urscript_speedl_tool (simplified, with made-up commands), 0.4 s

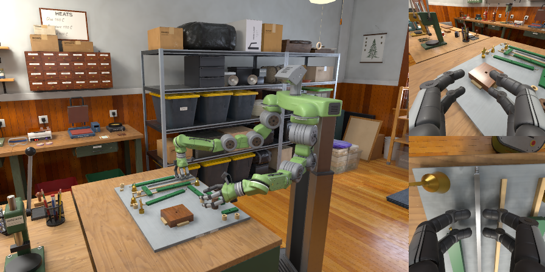R -147 729 1688, 0 100 0, 50 0 -86, 18, tips 18 -17 131, 18 17 131, -18 17 131, -18 -17 131. L 5 578 1127, -89 37 26, 28 0 96, 44, tips 18 30 147, 18 -30 147, -18 -30 147, -18 30 147. Base. Camera 749, 0 25 97, 100 0 0

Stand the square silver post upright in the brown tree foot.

right: speedl(in_tool([0.001, 0.000, 0.022, 0.00, 0.00, 0.00]), a=5)
right: rq_move(219)
right: set_thumb([0.000, 0.000, 0.000])
right: set_index([0.000, 0.000, 0.000])
right: set_middle([0.000, 0.000, 0.000])
right: set_ring([0.000, 0.000, 0.000])
left: speedl(in_tool([0.000, 0.001, -0.001, 0.00, 0.00, 0.00]), a=5)
left: rq_move(165)
left: set_thumb([0.000, 0.000, 0.000])
left: set_index([0.000, 0.000, 0.000])
left: set_middle([0.000, 0.000, 0.000])
left: set_ring([0.000, 0.000, 0.000])
set_base([0.000, 0.000, 0.000])
